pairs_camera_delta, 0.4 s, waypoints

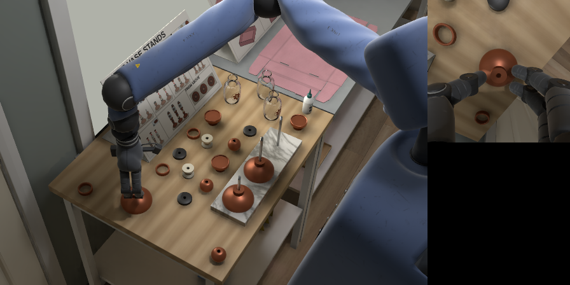R -220 115 1662, 2 68 74, -2 74 -68, 38, tips 0 -31 177, 15 30 178, -15 29 178. Base. Camera 1399, 1 -67 -74

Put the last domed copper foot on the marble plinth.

position x=-9 y=-1 z=+1 rotation rx=+0.3 ry=-0.4 rz=+0.4 grip=+1 thumb thumb_x=+0 thumb_y=+0 thumb_z=-1 index index_x=+0 index_y=+1 index_z=+0 middle middle_x=+0 middle_y=+0 middle_z=+0 | base forward=+0 left=+0 turn_left=+0.0
